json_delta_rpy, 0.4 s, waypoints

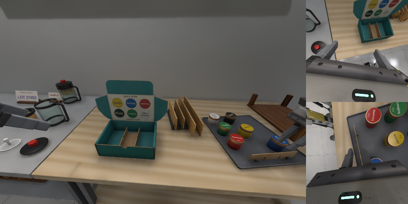R 380 -483 97, -1 48 -88, 100 1 0, 24. L 380 294 237, 55 -32 -77, -50 -86 0, 110. Base. Camera 131 -5 417, 87 -5 -49, -5 -100 0

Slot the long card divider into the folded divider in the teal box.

{"right": {"position": {"x": 3.0, "y": -0.3, "z": -58.4}, "rotation": {"roll": -0.5, "pitch": 0.0, "yaw": 0.5}}, "base": {"forward": -0.1, "left": 0.0, "turn_left": 0.0}}
